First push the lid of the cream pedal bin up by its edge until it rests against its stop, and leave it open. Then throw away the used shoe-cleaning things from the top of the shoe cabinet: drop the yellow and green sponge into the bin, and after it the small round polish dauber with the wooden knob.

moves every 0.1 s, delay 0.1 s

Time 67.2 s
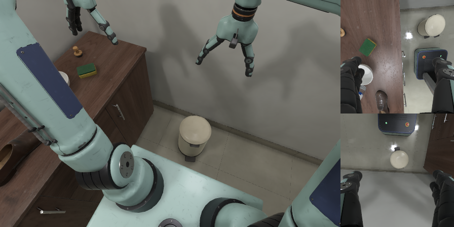C560 R547612368500600500408500540152t500408677i515590678m485590678e571530283 L422608406500600500592500460152t500592677i515409678m485409678e425530318

hold
R500502500 L500502500
R500509500e500509500 L500509500e500509500
R500518500e500518500 L500518500e500518500
R500525500e500523500 L500525500e500523500
R500526500e501522500 L500526500e500522500
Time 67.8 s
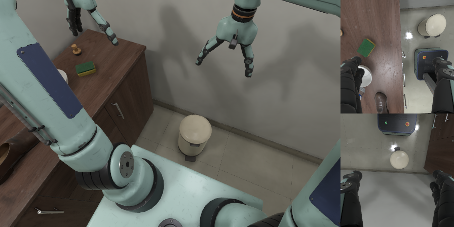C560 R547613368500600500408500540152t500408677i515590678m485590678e571530283 L422609406500600500592500460152t500592677i515409678m485409678e425530318

R500524500e501522500 L500524500e500521500
R500521500e500521500 L500521500e500521500
R500518500e500520499 L500518500e500521499
R500512499e499518498 L500512499e500519499
hold
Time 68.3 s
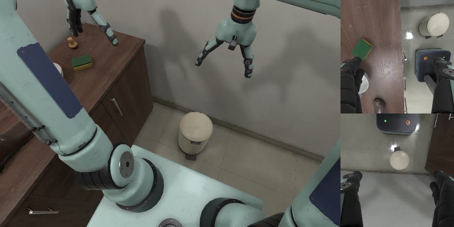C560 R546612368500600500408500540152t500408677i515590678m485590678e571530283 L421609406500600500592500461152t500592677i515409678m485409678e425530318

hold
hold
hold
hold
R503511498500500501500
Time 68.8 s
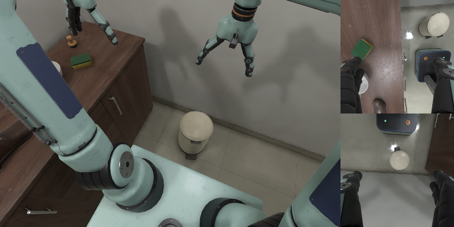C560 R546612368500600500408500540152t500408677i515590678m485590678e571530283 L421608406500600500592500460152t500592677i515409678m485409678e425529318

R506524497501499502500
R510537495501499503500
R511545493501498504500
R512551492501498505500
R513553492502497506500
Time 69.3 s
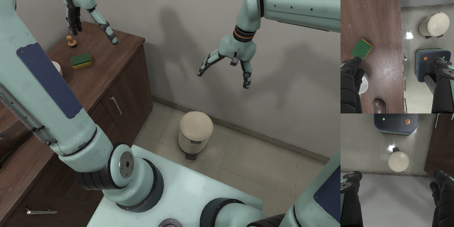C560 R551631365494600501407494537152t500408677i515590678m485590678e577532284 L421608406500600500592500460152t500592677i515409678m485409678e425529318

R513552492502497506500
R513552492502497507500
R513552492502497507500
R514553492503497507500
R513552493503497508500
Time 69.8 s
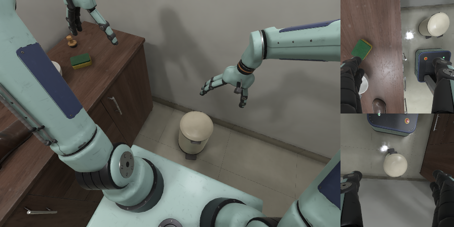C560 R557659361482598504407482532152t500408677i515590678m485590678e588538289 L421608406500600500592500460152t500592677i515409678m485409678e425529318

R513552492503496508500
R514552492502496508500
R513553492502497508500
R513553493503497508500
R513553492503497508500
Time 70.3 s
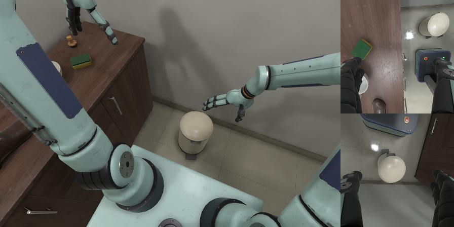C560 R564687357468595506409467525152t500408677i515590678m485590678e605555297 L421608406500600500592500460152t500592677i515409678m485409678e425529318

R513552492503496508500
R513552492503496508500
R514553492502497508500
R514553493502497508500
R513553493502497507500
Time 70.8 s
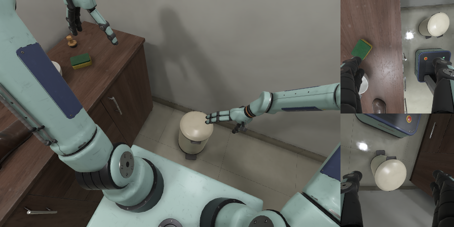C560 R570715353454589507413454517152t500408677i515590678m485590678e625582300 L421608406500600500592500460152t500592677i515409678m485409678e425529318

R512552492502498506500
R512552492502498506500e522555494
R513553492502498505500e518556493
R513553492502498504500
R512552493502499503500
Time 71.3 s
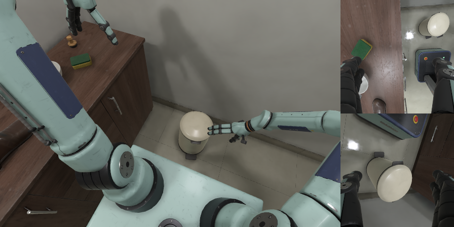C560 R576743349445583507418444511152t500408677i515590678m485590678e637613297 L421608406500600500592500460152t500592677i515409678m485409678e425530318

R512550493501500502500
R511547493
R509538494
R506527496
R503514498
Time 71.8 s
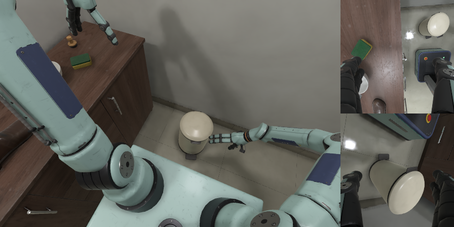C560 R581765346443582507419442511152t500408677i515590678m485590678e638635294 L421608406500600500592500460152t500592677i515409678m485409678e425530318

R501504499
hold
hold
R500512501
R501526501500499500500
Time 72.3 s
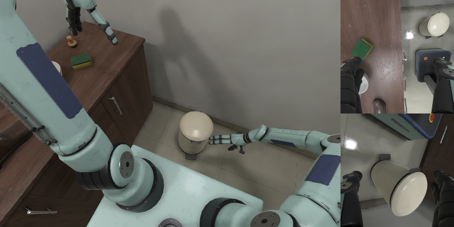C560 R582767346443582508419443511152t500408677i515590678m485590678e637637294 L421608406500600500592500460152t500592677i515409678m485409678e425530318

R501541500
R502549501
R500553500
R499551501
R497543501
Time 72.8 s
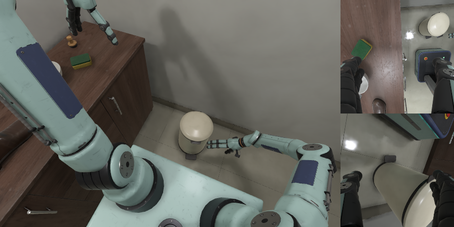C560 R582792346442581506419442510152t500408677i515590678m485590678e628661293 L421608406500600500592500460152t500592677i515409678m485409678e425530318

R494534502
R489527503
R484523503
R479517503
R475510504
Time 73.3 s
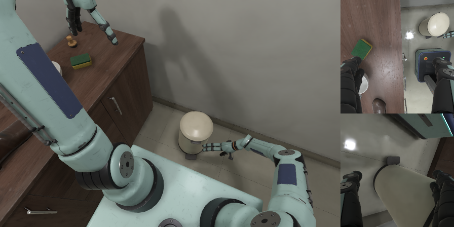C560 R575806347443582507419442510152t500408677i515590678m485590678e616675294 L421608406500600500592500460152t500592677i515409678m485409678e425530318

R474503504
R476496504
R486486502
R495477500
R500469499
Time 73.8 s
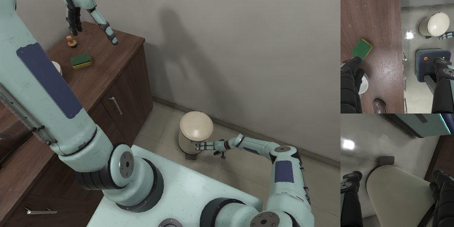C560 R566802349443582507419443510152t500408677i515590678m485589679e617670297 L421608406500600500592500460152t500592677i515409678m485409678e425530318

R500464500500500500500
R500456503500503499500m500502499
R499450506500506499500
R500446511500507499500m500503499 L500499500
R500447514499507498500
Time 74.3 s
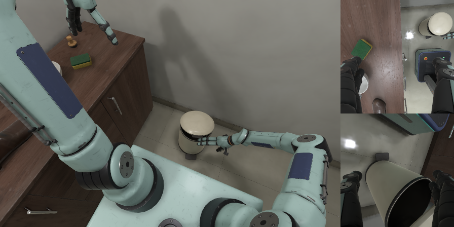C560 R566779351446583512418445516152t500408677i515590678m485589679e628646301 L421608406500600500592500460152t500592677i515409678m485409678e425530318

R501447520499508498500m500504498
R501449524499508499500
R502451529499508499500
R502454532499509498500m500503499
R502457536499509498500e483458516
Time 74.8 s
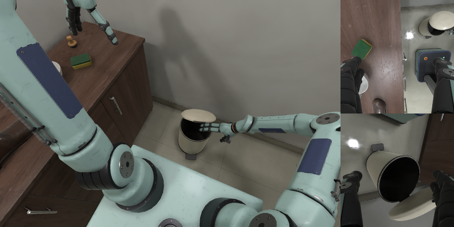C560 R567753365452586518420449530152t500408677i515590678m485591678e626619309 L421608406500600500592500460152t500592677i515409678m485409678e425530318

R502460539499509498500
R503465543499509498500
R503469546499509498500
R503476546499508498500m500499500
R503482543499507498500
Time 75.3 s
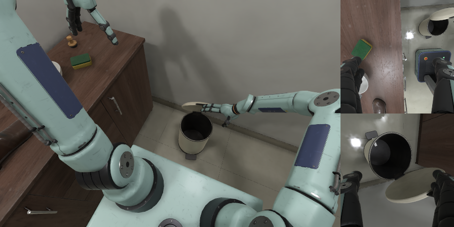C560 R569735387459588524424452543152t500408677i515590678m485592677e614605317 L422608406500600500592500460152t500592677i515409678m485409678e425530318

R502488536499506498500
R502493530499506499500
R501496524500505499500
R501498520500503499500
R501499515m500500501
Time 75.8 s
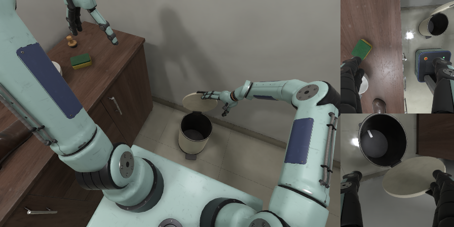C560 R570731403463589526427455551152t500408677i515590678m485591678e605606323 L421608406500600500592500460152t500592677i515409678m485409678e425530318

R502500512
R502500511501501500500
R501500509m500499500
R500500505
hold
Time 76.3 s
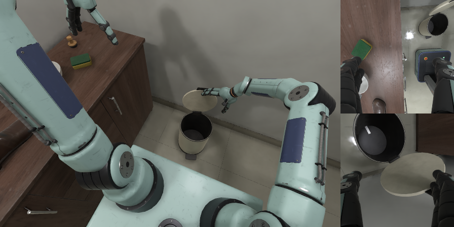C560 R570731408463589526427455551152t500408677i515590678m485590678e603609324 L421608406500600500592500460152t500592677i515409678m485409678e425530318

hold
R504496490 L493504503500502500500t500498500i500502500m500502500
R507492478 L484508507500505500500t500495500i500505500m500505500
R513488466 L476512510500509500500t500492500i500508500m500508500
R518485460 L472515512500513500500t500490500i500510500m500510500
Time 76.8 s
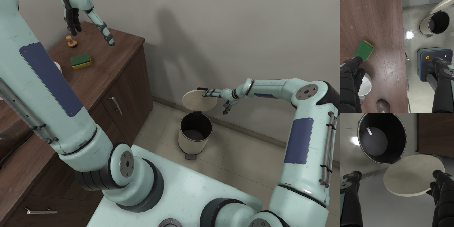C560 R573728400463589527427455551152t500408677i515590678m485591678e609602320 L416611409500600500589500454149t500587677i515415678m485415678e424531321

R525482459 L471515512500515500500t500489500i500510500m500510500
R529480461 L473514511500516500500t500491500i500510500m500510500
R534480464 L474513511501516500500t500493500i500510500m500510500
R536480466 L474513511501515500500t500495500i500511500m500511500
R537479467 L475513511501515501500t500494500i500511500m500511500
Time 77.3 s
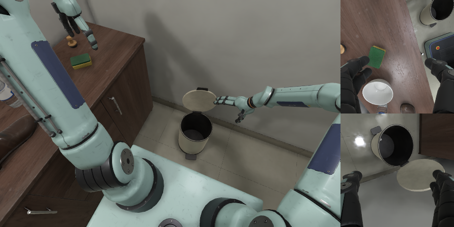C560 R589718380463589527427454551152t500408677i515590678m485591678e624588305 L401619415501600500572499431119t500573677i515431678m485431678e421537329

R537479468 L475513511500515501500t500493500i500509500m500509500
R538479468e519480467 L474513511500516500500t500493500i500504500m500504500
R538480468 L473514511500516500500t500492500i500503500m500503500
R536480469 L472515512501514500500t500501500i500503500m500503500
R534481470 L472514512501513500500t500494501i500510500m500510500
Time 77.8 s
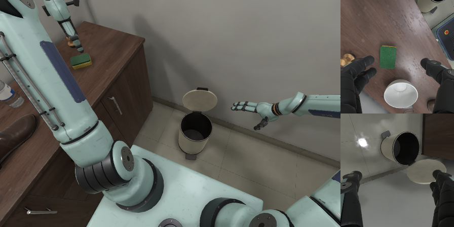C560 R608707363463589527427455551152t500408677i515590678m485591678e634577286 L387626421501600499550499413101t500564677i515440678m485440678e416546338

R527485477 L476511510501510501500t500501500i500501500m500501500
R518490484 L483509507500506501500t500496499i500498500m500498500
R509495492 L492504504
L497501502
R500500500 L500500500501500500500
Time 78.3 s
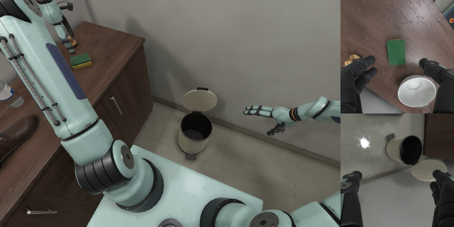C560 R617702355463589527427454551152t500408677i515590678m485591678e638574278 L380629424500600499541499409097t500561677i515441678m485441678e413551343

hold
hold
L500511500t500499500i500501500m500501500
L500524501t500496500i500504500m500504500
L500538501500501500500
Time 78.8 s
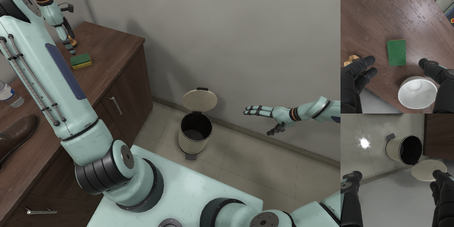C560 R617702355463589526427455551152t500408677i515590678m485591678e637574278 L380634424500600500541500409095t500559676i515442678m485442678e413552343

L501544501t500496500i500504500m500504500
L500542501i500504500m500504500
L500534501t500498500
L500526500t500499500
L501519500t500493500i500506500m500506500
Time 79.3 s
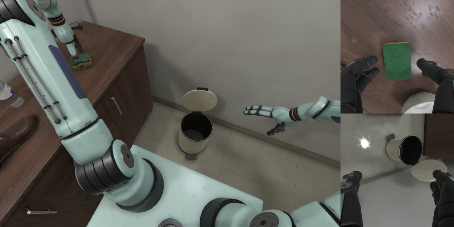C560 R617702355463589526427455551152t500408677i515590678m485591678e638574278 L380654425500600500540500408086t500555676i515447678m485447678e411557346

L500511500t500499500i500501500m500501500
hold
Lt500502500
hold
hold
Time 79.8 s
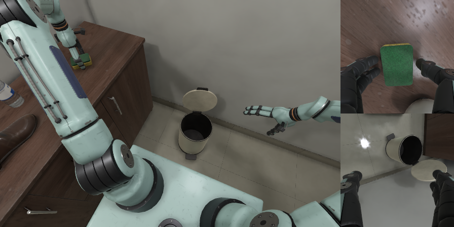C560 R617702355463589526427455551152t500408677i515590678m485591678e637574278 L380657425500600500540500408083t500554676i515448678m485448678e411557347

hold
L500500500t500496500i500503500m500503500
L500501500t500493500i500507500m500507500
Lt500490500i500510500m500510500
L500501500t500489500i500511500m500511500
Lt500489500i500512500m500512500
Lt500488500i500512500m500512500
Lt500495499i500504499m500504499
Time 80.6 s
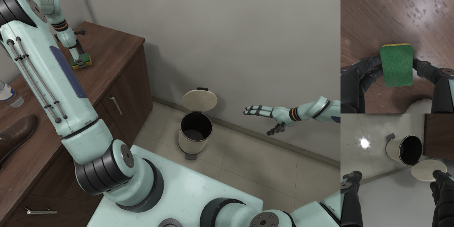C560 R617702355463589526427455551152t500408677i515590678m485591678e637574278 L380657425500600500540500408057t500541677i515461679m485461679e410558347

Lt500485496i500511497m500511497
Lt500477493i500518495m500518495
Lt500475493i500520495m500520495
Lt500480494i500517496m500517496
L500491500t500484495i500514497m500514497
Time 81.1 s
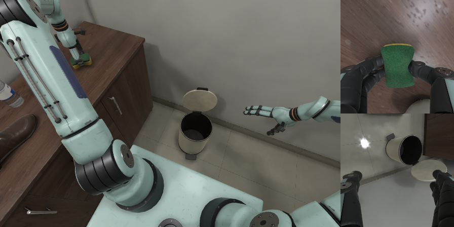C560 R617702355463589526427455551152t500408677i515590678m485591678e637574278 L380657425500600500540500408031t500526674i515473676m485473676e410558347

L500479500t500489497i500510498m500510498
L504464499t500494499i500506499m500506499
L511455498t500497500i500504500m500503500
L525458497t500498500i500502500m500502500
L540472494t500499500i500502500m500501500
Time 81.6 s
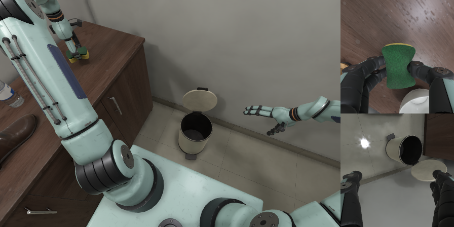C560 R617702355463589526427455551152t500408677i515590678m485591678e638574278 L383642424500600501540501408032t500527675i515473677m485474677e414550342

L552486492499500500500t500498500i500502500m500501500e514479485
L556495491t500498500i500502500
L556500491m500502500
L556501492t500497499i500503499
L557500492i500503499
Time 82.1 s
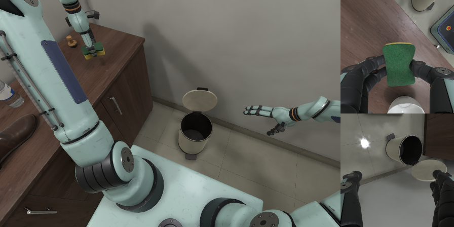C560 R617702355463589526427455551152t500408677i515590678m485591678e637574278 L410636420500600500540500409040t500533677i515470679m485470678e422541335

L557500491t500496499m500503499
L556501491
L556502491
L556504491t500494499m500504499
L556506491i500505499m500505499
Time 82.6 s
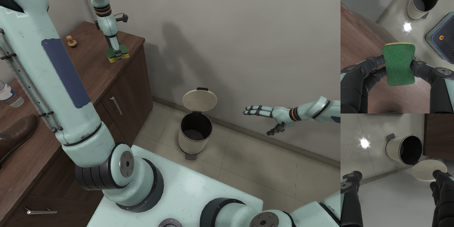C560 R617702355463589526427455551152t500408677i515590678m485591678e637574278 L440637415500600500540500409043t500534677i515469679m485469679e430536333

L555509491
L555512490
L553517490
L552520489
L550525489
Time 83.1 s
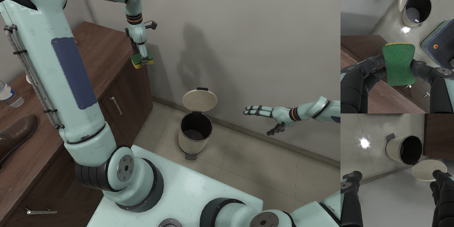C560 R617702355463589526427455551152t500408677i515590678m485591678e637574278 L469644410499600500540500409043t500534677i515469679m485469679e439537337

L548528489e518509516
L546531489e519511518
L543534489i500504499m500504499e521513518
L541538489t500495499
L538541489
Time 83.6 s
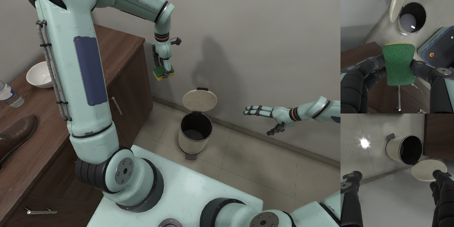C560 R617702355463589526427455551152t500408677i515590678m485591678e637574278 L493660405499600500540500409043t500534677i515469679m485469679e450543346

L535542489
L533544489
L531546489t500494499i500505499
L530546490
L530546490
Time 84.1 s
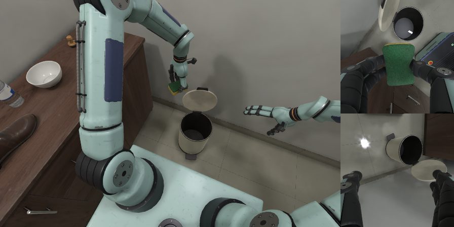C560 R617702355463589526427455551152t500408677i515590678m485591678e637574278 L511683399499600499540500409043t500534677i515469679m485469679e466554356

L531546489
L531546489t500495499i500504499
L530546490e532532513
L529547490
L528547490
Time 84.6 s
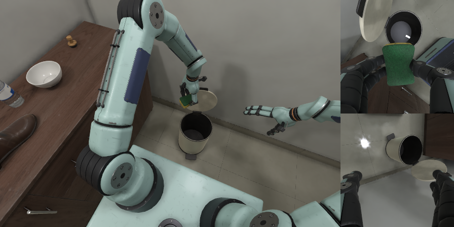C560 R617702355463589526427455551152t500408677i515590678m485591678e637574278 L528708393499600499540500409043t500534677i515469679m485469679e484571363

L527548491
L526550492
L522552494
L519552495
L516553496
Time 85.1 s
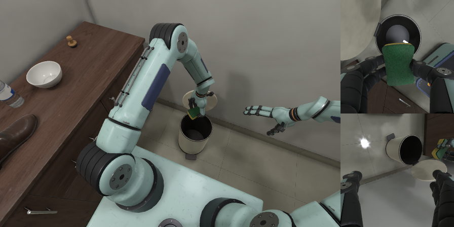C560 R617702355463589526427455551152t500408677i515590678m485591678e637574278 L541735389499600499540500409043t500534677i515468679m485469679e501593365

L513555497e515551502
L509556499
L506556500
L505551501
L502545502
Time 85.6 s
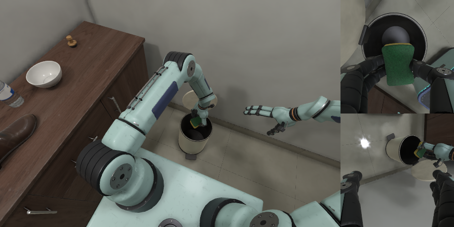C560 R617702355463589526427455551152t500408677i515590678m485591678e637574278 L547764388499600499540499409043t500534677i515468679m485469679e507621365

L500536503
L500528502
L500517501
L500507500
hold
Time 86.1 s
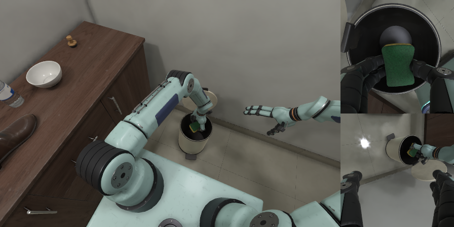C560 R617702355463589526427455551152t500408677i515590678m485591678e637574278 L547779388500600499540500409043t500534677i515468679m485469679e507634363

hold
hold
Lt500498499i500501499m500501499
Lt500506500i500493500m500493500
Lt500513500i500486500m500486500
Lt500513499i500487499m500486499
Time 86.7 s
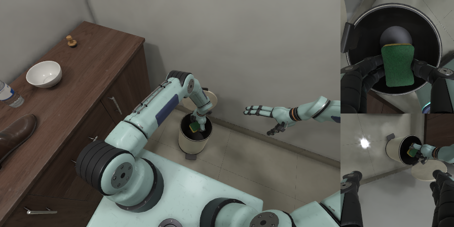C560 R617702355463589526427455551152t500408677i515590678m485591678e637574278 L547779388500600500540500408057t500541678i515461679m485461679e507634363

Lt500510499i500489499m500489499
Lt500504499i500495499m500495499
Lm500499500
Li500501500
hold
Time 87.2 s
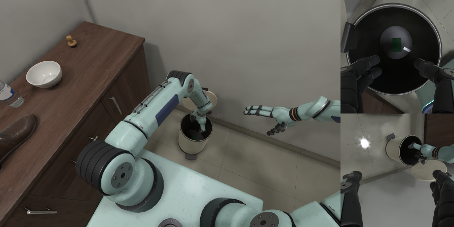C560 R617702355463589526427455551152t500408677i515590678m485591678e637574278 L547779388500600500540500408074t500549676i515453678m485452678e507634363

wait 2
L500488500t500501500i500499500m500499500
L500473499t500503500i500497500m500497500
L499458499
L497450498
L496444500e491447505
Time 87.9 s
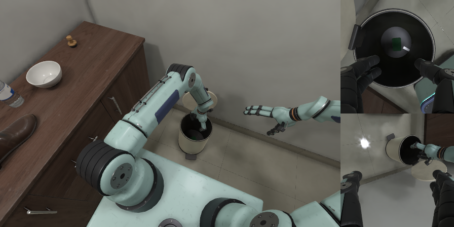C560 R617702355463589526427454551152t500408677i515590678m485591678e637574278 L547767388500600500540500409079t500552676i515450678m485450678e508617365

L493443500
L490444502
L488444504
L485445505
L482446506
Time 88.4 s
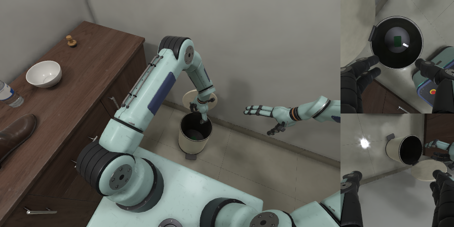C560 R617702355463589526427454551152t500408677i515590678m485591678e637573278 L542737389501600501540500408080t500552676i515450678m485450678e499589365

L479448508
L476449510e466461498
L474450511499499501500e465463497
L473451512500497500500e466464493
L472452512501495500500e467465489
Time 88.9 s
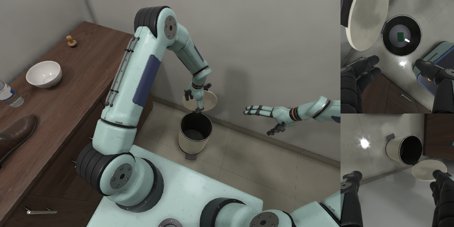C560 R617702355463589526427454551152t500408677i515590678m485591678e638574278 L530710394500600501541500409080t500552676i515450678m485450678e483568362

L471452512502493499500
L471452512502492499500
L471453512502491499500
L472453513503490499500
L471453512503489499500
